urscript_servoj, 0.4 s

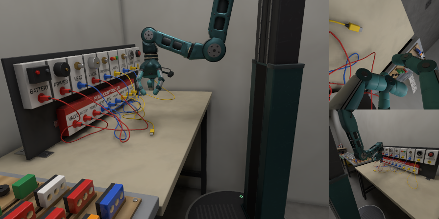R joints 6 2 110 5 -112 -91, 390 79 163, 4 71 -71, 4 71 71, 34, tips 0 27 114, 21 12 153, -21 12 152. Torso joints 816. Base. Camera 312 963 372, 3 -95 -30, -100 -1 -5
servoj([0.1105, 0.0432, 1.9130, 0.0938, -1.9609, -1.5873])
rq_move(197)
set_thumb([0.000, 0.027, 0.114])
set_index([0.021, 0.012, 0.153])
set_middle([-0.021, 0.012, 0.152])
set_torso([0.816])
set_base([0.000, 0.000, 0.0000])

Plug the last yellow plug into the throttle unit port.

servoj([0.1114, 0.0462, 1.9179, 0.0966, -1.9691, -1.5853])
set_thumb([0.000, 0.027, 0.113])
set_torso([0.792])
set_base([0.000, 0.000, -0.0002])
